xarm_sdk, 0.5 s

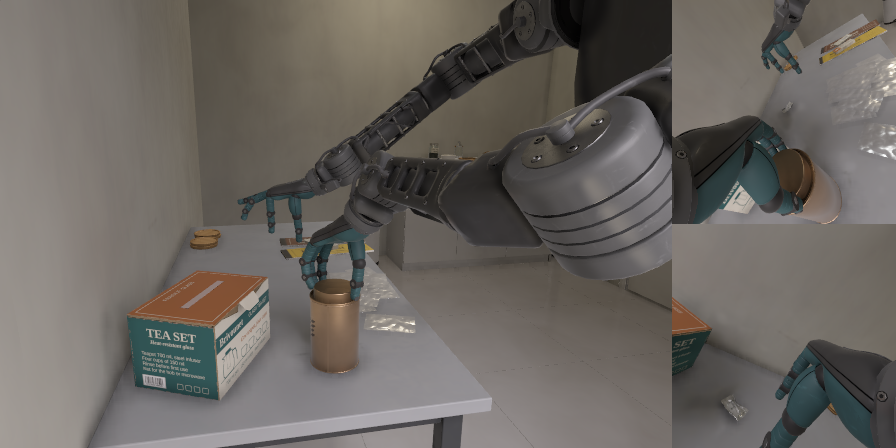R 498 -550 170, 33 -10 -94, 90 -26 35, 88, tips 16 -21 120, 18 46 124, 4 120 123, -17 145 98. L 397 -248 141, 5 1 -100, -62 79 -2, 64, tips 14 -5 124, 21 -84 125, 3 -85 125, -13 -80 122. Base. Camera 518 467 431, -16 -96 -24, -99 16 0
right.set_servo_cartesian([497.6, -550.5, 169.5, 159.8, 0.4, 73.6])
right.set_gripper_position(782)
right.move_thumb(15.9, -20.6, 119.7)
right.move_index(17.5, 46.0, 123.9)
right.move_middle(3.7, 119.6, 123.3)
right.move_ring(-17.5, 145.1, 97.8)
left.set_servo_cartesian([396.8, -247.7, 141.1, -178.6, 2.7, -141.7])
left.set_gripper_position(566)
left.move_thumb(13.9, -5.4, 124.2)
left.move_index(21.1, -83.5, 125.3)
left.move_middle(3.5, -85.2, 124.8)
left.move_ring(-13.0, -80.0, 121.6)
base.move(0.0, 0.0, 0.0)

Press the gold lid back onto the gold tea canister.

right.set_servo_cartesian([496.8, -550.2, 169.8, 159.9, 0.4, 73.6])
right.set_gripper_position(783)
right.move_thumb(16.0, -20.7, 119.7)
right.move_index(16.9, 47.8, 124.4)
right.move_middle(3.8, 119.6, 123.4)
right.move_ring(-17.8, 146.0, 95.9)
left.set_servo_cartesian([395.8, -244.9, 148.7, -178.8, 2.7, -141.7])
left.set_gripper_position(436)
left.move_thumb(19.3, -61.8, 107.2)
left.move_index(20.5, -54.1, 119.4)
left.move_middle(4.8, -68.1, 120.9)
left.move_ring(-11.9, -72.2, 120.7)
base.move(-0.1, 0.0, 0.0)
